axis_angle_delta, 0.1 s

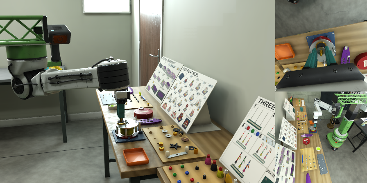R 709 65 116, 0 0 -100, 13 99 0, 29. Base. Camera 372 -1070 564, 34 90 -27, 94 -35 -1

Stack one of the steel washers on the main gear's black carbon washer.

position: 0.0 0.0 -0.6; gripper: 0.0
base: 0.0 0.0 0.0
